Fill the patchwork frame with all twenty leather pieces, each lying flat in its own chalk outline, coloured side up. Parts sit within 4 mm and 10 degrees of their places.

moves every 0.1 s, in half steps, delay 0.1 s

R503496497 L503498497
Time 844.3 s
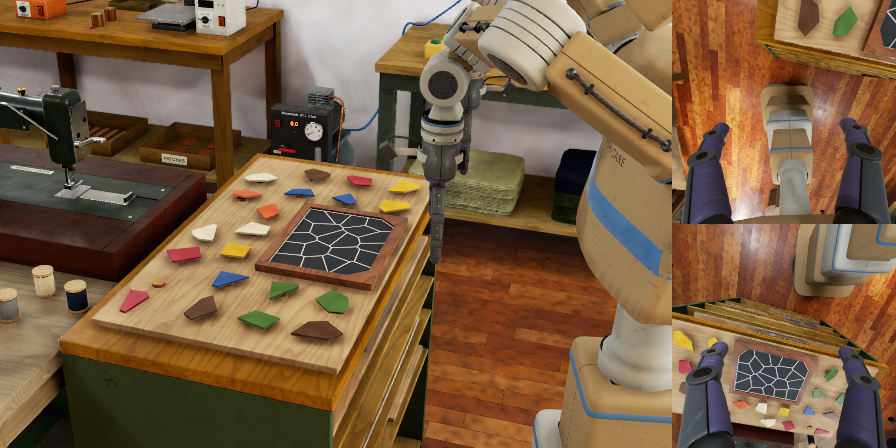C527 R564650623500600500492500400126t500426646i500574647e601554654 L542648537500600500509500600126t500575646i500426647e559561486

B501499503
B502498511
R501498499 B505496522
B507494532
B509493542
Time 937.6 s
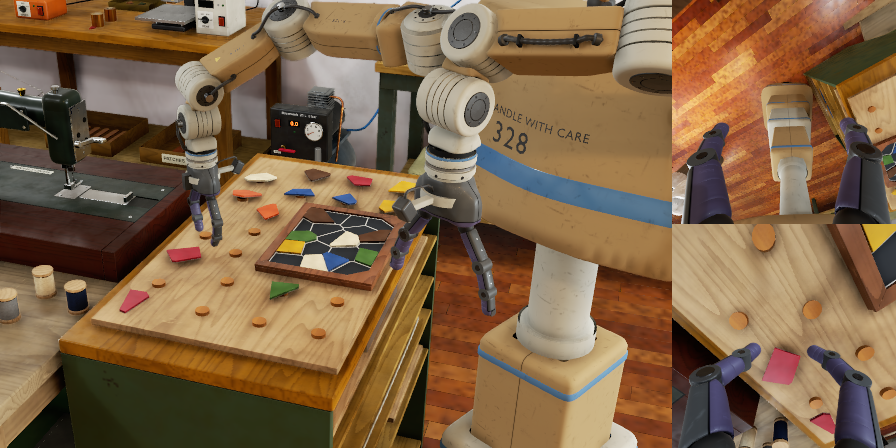C527 R439698628501600500548500412054t500464646i500535647e484597634 L538638483500600500431500572126t500575646i500426647e587555460

R480504487501520501500
R496500496501508501500
hold
hold
hold
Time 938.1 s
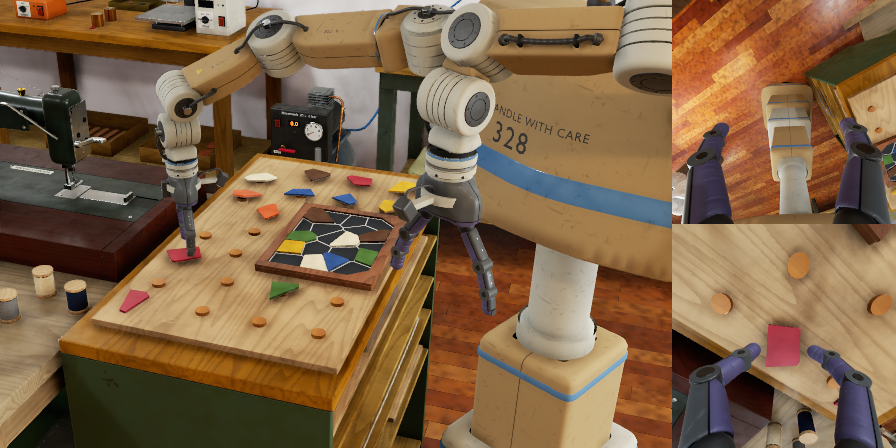C527 R433700623500600500530500405054t500464646i500535647e480601625 L538637483500600500431500572126t500575646i500426647e587555460

hold
hold
hold
R506494500
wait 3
R504510498e494504483
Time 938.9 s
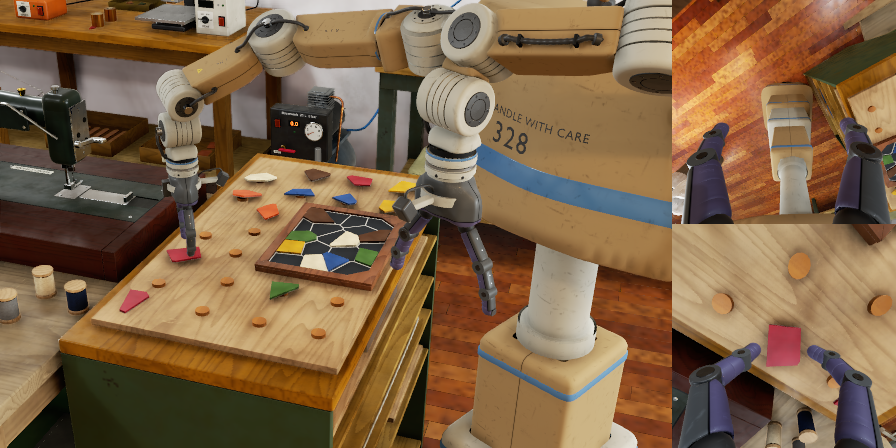C527 R433700624500600501531501405054t500464646i500535647e480601626 L538638483500600500431500572126t500575646i500426647e587555460

R504522498500502500500
R504524498
R506518500
R504508501
hold
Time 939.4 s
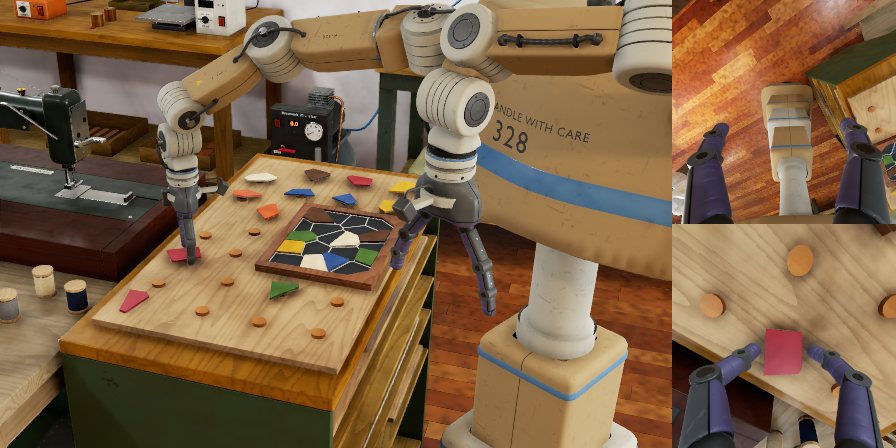C527 R433706623500600501530500405054t500464646i500535647e479603623 L538638483500600500431500572126t500575646i500426647e587555460

hold
Rt500506500i500494500
Rt500501500i500498500
Rt500501500i500498500
Rt500501500i500497500
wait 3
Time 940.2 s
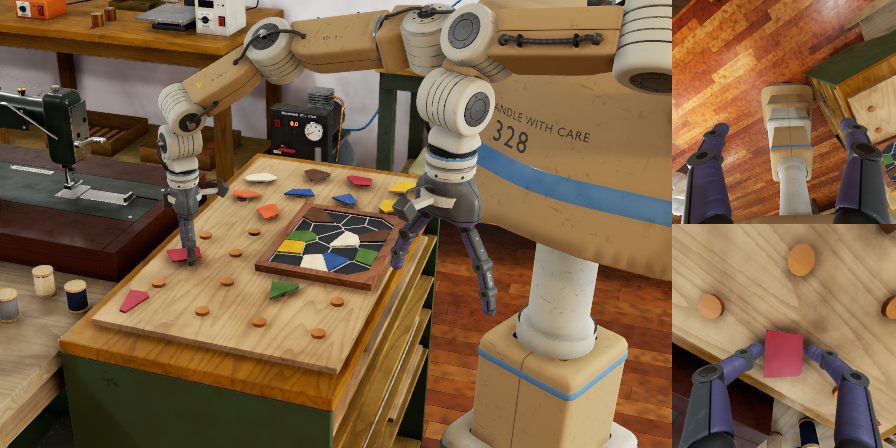C527 R433706624500600500530500405046t500469646i500531647e479603623 L538638483500600500431500572126t500575646i500426647e587554460

Rt500501500i500498500
hold
Rt500501500
Rt500501500i500498500
Rt500501500
Rt500501500
Rt500501500i500498500
hold
Rt500501500
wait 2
R506486500t500501500
R507474498500498500500
R514466497500484500500
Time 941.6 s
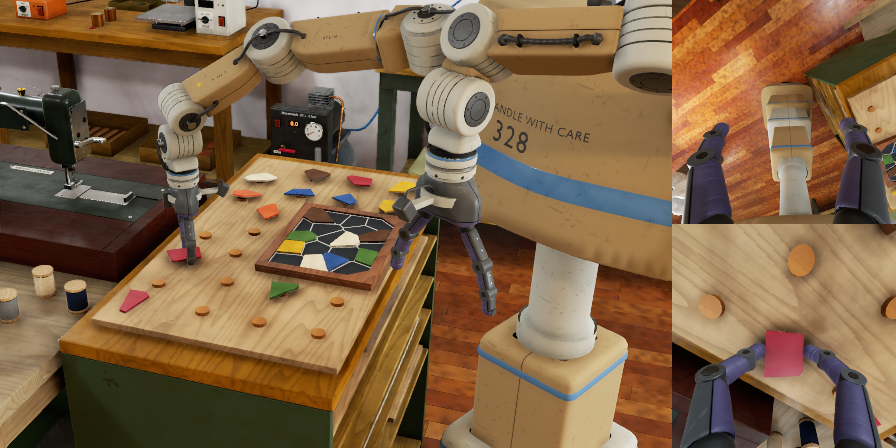C527 R433705624500600501530500405043t500470646i500530647e479603623 L538638483500600500431500572126t500575646i500426647e587555460

R525466496500466500500i500498500
R542466496500442500500
R554468495500424500500t500502500
R561478494500412500500i500498499
R565490492500404500500
